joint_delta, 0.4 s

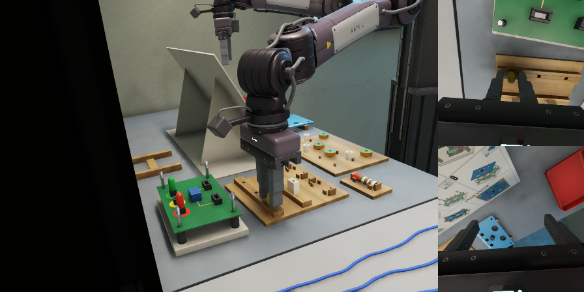R joints 0 -7 -9 106 -22 -108 31, 429 -111 212, 0 0 -100, 0 -100 0, 110. L joints -4 -6 40 87 13 -80 -23, 323 444 39, 0 0 -100, 50 -86 0, 24. Torso joints 930. Base. Camera 334 938 322, 13 -93 -36, -99 -10 -9

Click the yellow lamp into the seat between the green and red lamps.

L504495505497511508484476 B500500500
